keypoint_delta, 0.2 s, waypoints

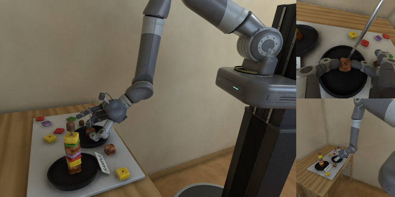R -209 400 650, -72 64 -27, -45 -12 89, 29, tips 0 -28 158, 30 95 177, 0 25 160, -30 101 175. Base. Camera 443, 2 35 94, 100 -7 0

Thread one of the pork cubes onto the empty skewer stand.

R500500500502500495497499505t500497499i500500500m500504499r500501500 B500500500
